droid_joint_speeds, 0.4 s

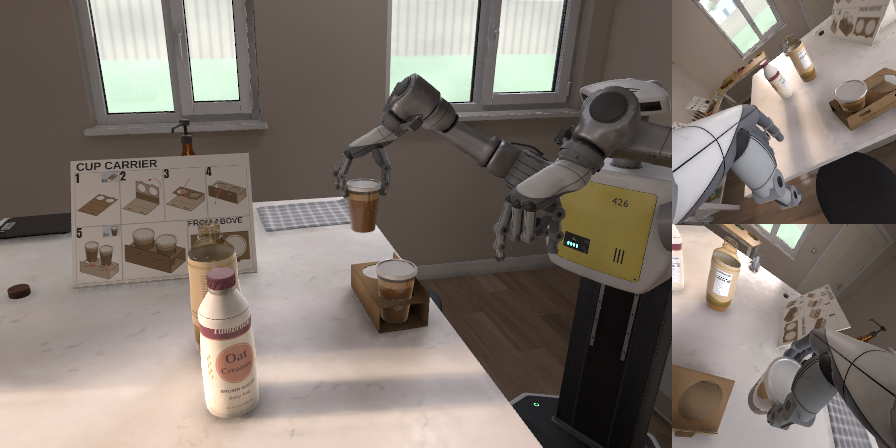R joints 111 77 -83 118 83 -98 99, 612 -300 214, 0 0 -100, 79 -61 0, 68, tips 12 8 134, 25 91 135, 6 95 135, -12 90 132. L joints 103 66 -67 118 87 -78 62, 609 118 217, 0 0 -100, -95 30 0, 53, tips 11 -3 134, 16 -98 136, 7 -47 80, -11 -44 71. Torso joints 585. Base. Camera 1289 545 540, -54 -76 -35, -81 58 -1

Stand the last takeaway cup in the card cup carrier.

[0.03, -0.35, 0.09, -0.17, 0.00, 0.20, -0.28, 0.48, 0.000, 0.000, 0.000, 0.000, 0.000, 0.000, 0.000, 0.000, 0.000, 0.000, 0.000, 0.000, 0.00, 0.00, 0.00, 0.00, 0.00, 0.00, 0.00, 0.49, 0.000, 0.000, 0.000, 0.000, 0.000, 0.000, 0.000, 0.000, 0.000, 0.000, 0.000, 0.000, 0.000, 0.000, 0.000, 0.000]
